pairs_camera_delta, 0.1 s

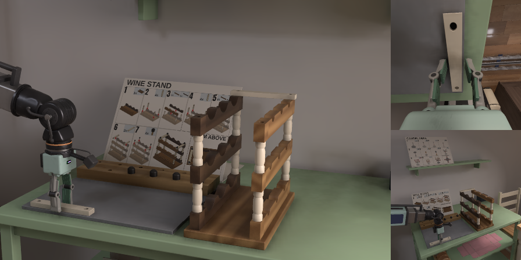R -335 183 1419, -1 97 23, -36 21 -91, 38. Camera 1336, 1 -97 -23

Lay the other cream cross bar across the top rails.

position x=+0 y=+0 z=+0 grip=-38
